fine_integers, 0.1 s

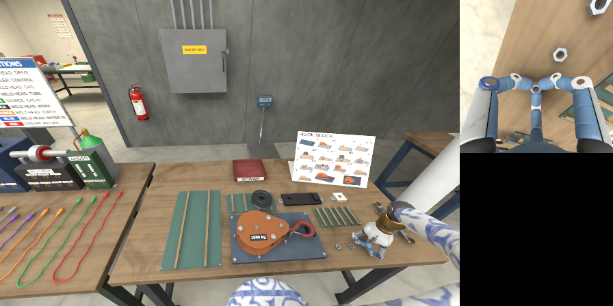R 361 -431 -8, 1 1 -100, 100 6 1, 12, tips 0 -14 132, 12 6 132, -12 7 131. Base. Camera 27 150 743, 80 0 -60, -1 -100 0
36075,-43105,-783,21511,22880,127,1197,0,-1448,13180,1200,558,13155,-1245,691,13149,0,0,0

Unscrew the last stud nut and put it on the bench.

36093,-43127,-1114,21454,22896,125,0,0,-998,12930,650,308,12805,-795,341,12899,-5,9,3
